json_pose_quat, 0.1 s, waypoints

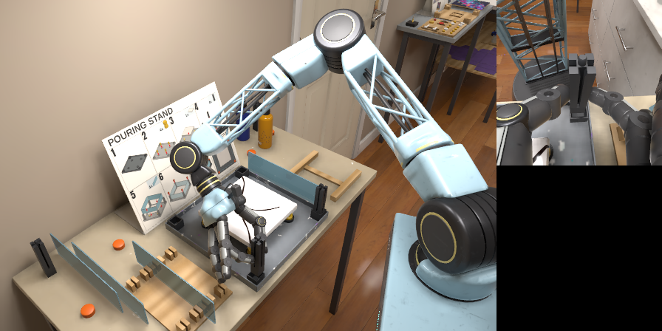R 471 -1 110, -75 36 -55, 42 91 2, 19, tips 0 -23 176, 30 105 172, 0 20 178, -30 95 176. Base. Camera 251 622 897, 27 -73 -62, -94 -35 0
{"arm": {"position": [0.471, -0.001, 0.110], "rotation": [0.459, -0.186, -0.862, -0.112], "gripper": 0.019, "thumb": [0.000, -0.023, 0.176], "index": [0.030, 0.105, 0.172], "middle": [0.000, 0.020, 0.178], "ring": [-0.030, 0.095, 0.176]}, "base": [0.000, 0.000, 0.000]}

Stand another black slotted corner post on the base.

{"arm": {"position": [0.474, 0.002, 0.106], "gripper": 0.005, "thumb": [0.000, -0.018, 0.174], "index": [0.030, 0.110, 0.169], "middle": [0.000, 0.013, 0.176], "ring": [-0.030, 0.099, 0.174]}, "base": [0.001, 0.000, 0.000]}
